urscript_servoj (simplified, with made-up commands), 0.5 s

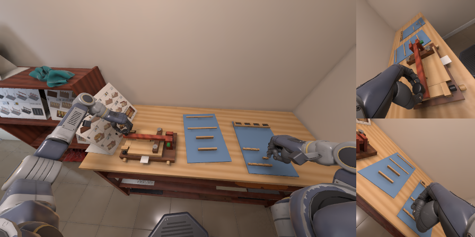R joints 106 42 -52 129 65 -105 -7, 304 -390 261, -1 0 -100, 100 1 -1, 0, tips 21 44 80, 17 48 124, 6 44 75, -10 40 66, -22 38 59. L joints 41 67 -62 50 92 -91 -83, 566 264 161, -1 0 -100, -6 100 0, 24, tips 16 -27 124, 24 -66 125, 6 -67 125, -10 -43 56, -22 -42 51. Torso joints 688. Base. Camera 114 -7 701, 70 -6 -72, -9 -100 0
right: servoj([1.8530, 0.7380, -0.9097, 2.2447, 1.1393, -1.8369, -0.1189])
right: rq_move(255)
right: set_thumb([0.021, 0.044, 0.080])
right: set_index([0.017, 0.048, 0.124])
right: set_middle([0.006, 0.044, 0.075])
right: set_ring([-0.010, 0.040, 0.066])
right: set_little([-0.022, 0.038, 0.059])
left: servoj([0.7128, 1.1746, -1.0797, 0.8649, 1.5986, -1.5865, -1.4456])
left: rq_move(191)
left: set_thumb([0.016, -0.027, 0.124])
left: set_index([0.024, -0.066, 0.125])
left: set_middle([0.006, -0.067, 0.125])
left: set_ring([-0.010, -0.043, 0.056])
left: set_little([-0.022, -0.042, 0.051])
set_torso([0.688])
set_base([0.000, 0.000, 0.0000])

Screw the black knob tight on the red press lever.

right: servoj([1.8553, 0.7374, -0.9085, 2.2462, 1.1414, -1.8384, -0.1196])
right: set_index([0.017, 0.047, 0.125])
right: set_middle([0.006, 0.044, 0.074])
right: set_ring([-0.010, 0.040, 0.067])
left: servoj([0.7479, 1.1583, -1.0924, 0.9264, 1.5872, -1.5433, -1.3713])
left: rq_move(165)
left: set_thumb([0.016, -0.022, 0.124])
left: set_index([0.024, -0.072, 0.125])
left: set_middle([0.006, -0.072, 0.125])
left: set_ring([-0.010, -0.041, 0.056])
left: set_little([-0.021, -0.041, 0.051])
set_base([0.000, 0.000, 0.0003])
